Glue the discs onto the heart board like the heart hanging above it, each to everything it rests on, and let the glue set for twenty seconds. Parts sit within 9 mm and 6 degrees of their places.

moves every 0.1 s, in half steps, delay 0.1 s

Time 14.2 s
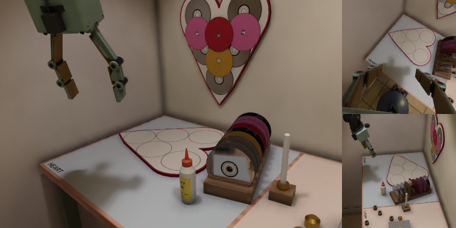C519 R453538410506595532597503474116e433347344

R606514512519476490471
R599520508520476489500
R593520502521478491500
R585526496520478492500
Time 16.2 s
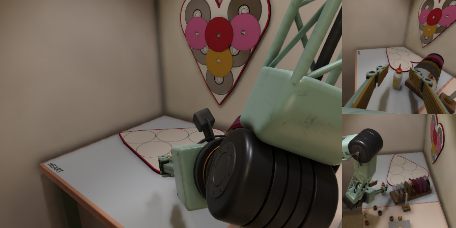C519 R505573377484539591598499518080e556425310

R504536463521506505500
R502526476514504503500
hold
R499502499501500501500
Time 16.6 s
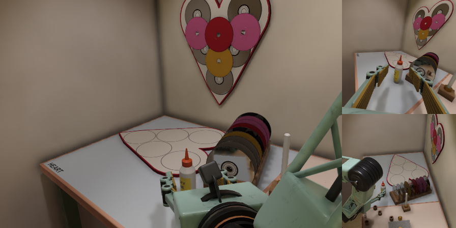C519 R506579370487526596599500514080e568450295

hold
hold
R498510518
R492524544
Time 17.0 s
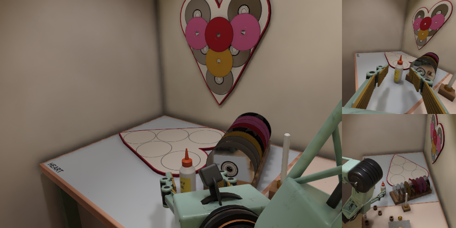C519 R506579370487525596599500514080e568451294

R489536563
R489538566499500499460
R492530552499502499460
R494520534500502500460
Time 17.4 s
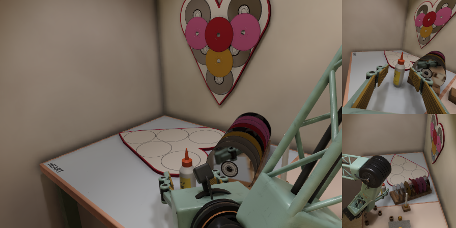C519 R504586382485526596599500515078e567457311

R498508513500502500460
R501502504500502500468
hold
hold
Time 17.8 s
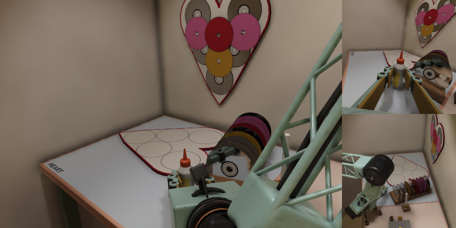C519 R503588385486526596599500514036e567460318

hold
hold
R500486500
R497470503497500497500
R483464517493496484500
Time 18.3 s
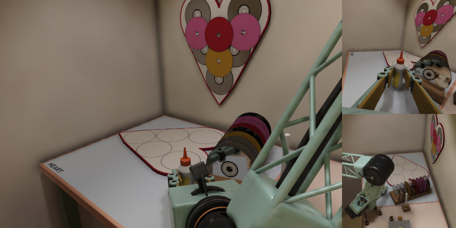C519 R504586385487526596599500514035e566460318

R468468536489494472500
R469474555488492464500
R479476559488492464500
R490480562488492464500
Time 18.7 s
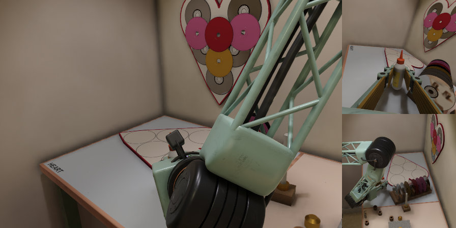C519 R498579393489536593596481519035e558445331

R499486565488492464500
R502490568488494464500
R503494567487494463500
R504496565487494463500
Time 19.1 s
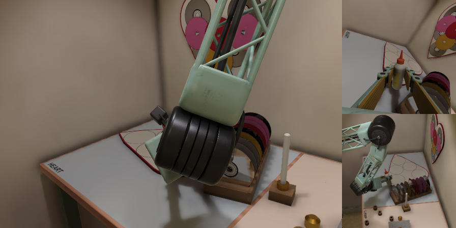C519 R498577407493546589587460528035e543430351

R504500565487494463500
R506502567487496463500
R507502565488496462500
R509504564487496460500
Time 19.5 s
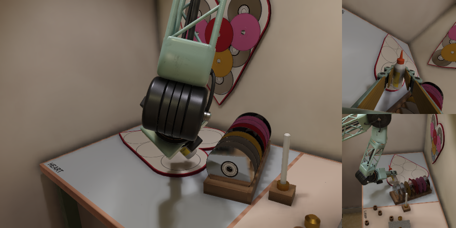C519 R499577421501554584573442537035e525419368

R509504564485496462500
R507506565485496462500
R507506565487496463500
R510506565487494463500
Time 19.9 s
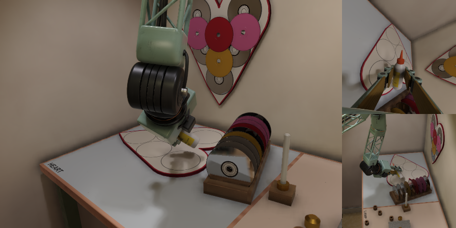C519 R501578434512560579553429546035e507412381

R507506565485494462500
R507506565487496460500
R507506565487496460500
R509506564488496462500
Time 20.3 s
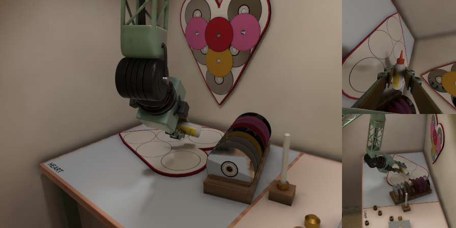C519 R502579448523562575530422555035e491409392

R509506564487494463500
R509508564487494463500
R509508564488496462500
R509508564488496462500
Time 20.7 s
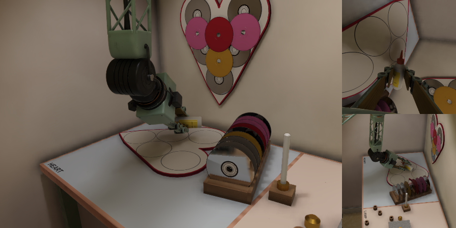C519 R504580461535561571507423563035e477410402

R510508565488494462500
R509508564488494462500
R509508564488494462500
R509510561488494462500
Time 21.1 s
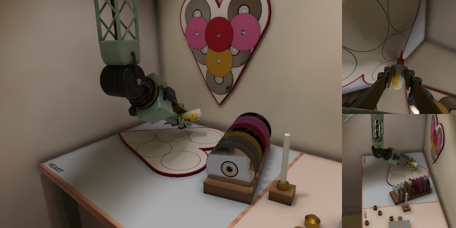C519 R506582474547556568483430570035e465415410

R509510561488494462500
R509512558488494462500
R507514557488494462500
R506514544491494467500
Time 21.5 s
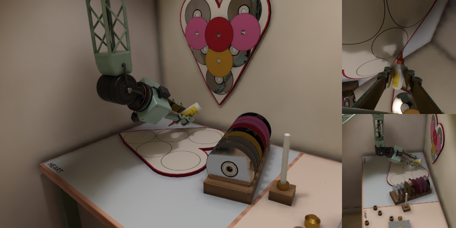C519 R508584487558549566463444574035e456424418

R505512531493496476500
R504508516499498487500
hold
hold
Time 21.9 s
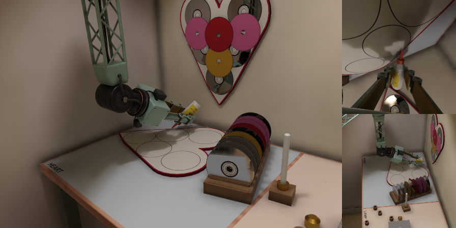C519 R508586493563543565454453575035e452432423

R501502499
hold
hold
R513504499
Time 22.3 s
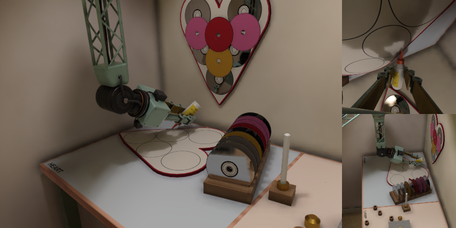C519 R509586493563542565454453575035e452433424

R523510500
R520516500
R507516499
hold
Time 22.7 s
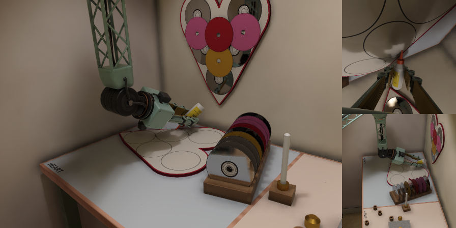C519 R512589493563543565454453575035e455435424

R499504499499500499500
hold
hold
R500494497
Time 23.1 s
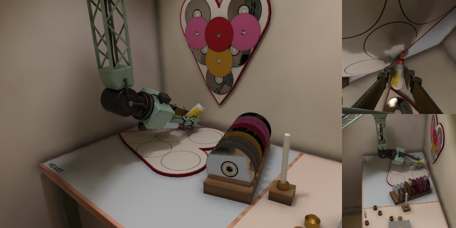C519 R512589493563543565454453575035e455435424

R507484490
R530478468494498497500
R558482445489494497500
R572492431486492497500
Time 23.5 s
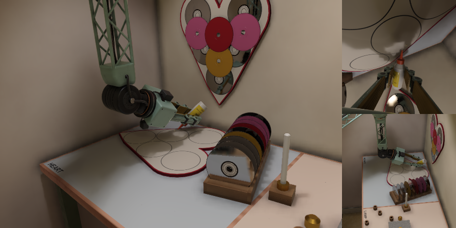C519 R515586488563543565452456576035e457433422

R575498428487492498500
R573504429486494497500
R568510435486496497500
R545518457490498498500
